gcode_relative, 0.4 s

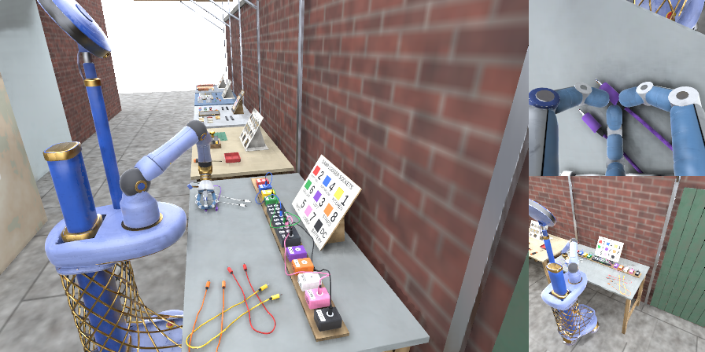R 316 276 844, -5 -56 -83, 6 82 -56, 12, tips 0 -18 132, 13 4 132, -10 2 132. Base. Camera 344 -1199 1618, 17 91 -38, 98 -19 -2

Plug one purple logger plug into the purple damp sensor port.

G91 G1 X-0.7 Y0.2 Z26.5 A0.0 B0.0 C0.0 S2.0
M100 (thumb) 0.0 6.3 -3.2
M100 (index) -6.4 -4.1 -5.2
M100 (middle) 6.4 -3.7 -4.7
